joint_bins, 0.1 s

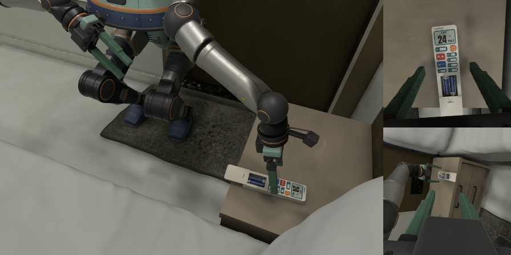R joints 69 15 -82 101 -116 37 -93, 408 182 272, 16 84 -51, 8 -53 -84, 42. L joints 71 10 103 58 93 59 25, 413 613 62, -4 25 -97, 100 6 -3, 80. Torso joints 62. Camera 919 572 691, -65 -26 -71, -39 92 2

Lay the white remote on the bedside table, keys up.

128 128 128 128 128 128 128 135 135 123 125 138 126 133 124 255 128
